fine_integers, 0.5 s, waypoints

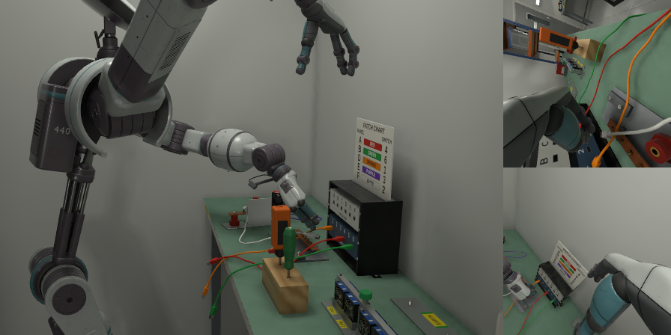R 500 -334 1456, 0 0 -100, 100 0 0, 119, tips 21 -14 152, 30 130 154, 6 130 155. L 635 -137 981, 62 -21 -75, 40 91 8, 0, tips 15 -54 150, 31 -61 155, 9 -55 86. Base. Camera -346 -1419 1470, 50 85 -19, 86 -50 2
50010,-33378,145641,-22208,-22208,39,11900,2126,-1356,15191,2996,12957,15361,573,13026,15452,63496,-13714,98132,5378,23623,-959,0,1459,-5370,15018,3130,-6127,15458,869,-5477,8562,0,0,0

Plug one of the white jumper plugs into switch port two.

50012,-33374,145650,-22208,-22209,38,11900,2125,-1353,15192,2996,12955,15362,572,13023,15453,63528,-13922,97503,7345,23079,-181,497,1651,-3627,15166,2857,-8033,15731,869,-5444,9298,-1,1,0
